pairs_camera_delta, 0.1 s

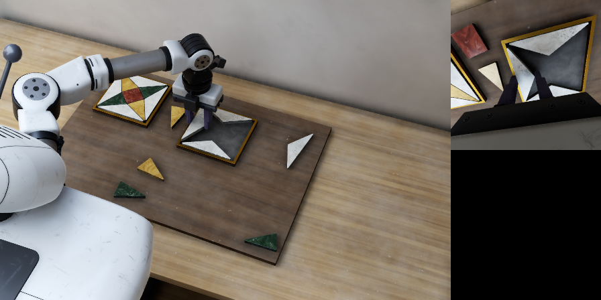R -65 -72 1663, 0 64 77, 92 30 -25, 36. Base. Camera 1279, 1 -64 -77

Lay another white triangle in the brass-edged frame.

position x=-2 y=+4 z=+5 rotation rx=+0.0 ry=-0.4 rz=+0.3 grip=+15
